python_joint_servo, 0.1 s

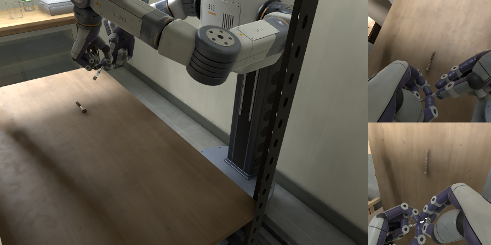R joints 60 40 -50 134 -128 86 18, 512 -55 964, 66 74 -14, 15 -31 -94, 2, tips 15 37 124, 24 53 125, 6 55 125, -10 43 56, -22 42 51. L joints 90 12 -70 77 89 -95 28, 532 -30 951, -44 15 -89, -66 61 43, 0, tips 18 -39 106, 19 -52 108, 6 -45 63, -10 -42 56, -22 -42 51. Torso joints 551. Camera 787 706 1279, -48 -67 -56, -81 58 1
right.servo_j([1.053, 0.706, -0.867, 2.333, -2.240, 1.498, 0.307])
right.gripper.move(0.002)
right.move_thumb(0.015, 0.037, 0.124)
right.move_index(0.024, 0.053, 0.125)
right.move_middle(0.006, 0.055, 0.125)
right.move_ring(-0.010, 0.043, 0.056)
right.move_little(-0.022, 0.042, 0.051)
left.servo_j([1.574, 0.213, -1.219, 1.340, 1.559, -1.666, 0.486])
left.gripper.move(0.000)
left.move_thumb(0.018, -0.039, 0.106)
left.move_index(0.019, -0.052, 0.108)
left.move_middle(0.006, -0.045, 0.063)
left.move_ring(-0.010, -0.042, 0.056)
left.move_little(-0.022, -0.042, 0.051)
torso.move(0.551)

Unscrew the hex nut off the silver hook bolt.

right.servo_j([1.053, 0.705, -0.864, 2.330, -2.233, 1.498, 0.309])
right.gripper.move(0.000)
right.move_thumb(0.015, 0.042, 0.123)
right.move_index(0.023, 0.050, 0.124)
right.move_middle(0.006, 0.051, 0.124)
right.move_ring(-0.011, 0.042, 0.056)
left.servo_j([1.574, 0.215, -1.219, 1.341, 1.557, -1.665, 0.486])
left.move_thumb(0.019, -0.051, 0.102)
left.move_index(0.024, -0.034, 0.091)
left.move_ring(-0.011, -0.042, 0.057)
left.move_little(-0.021, -0.041, 0.052)
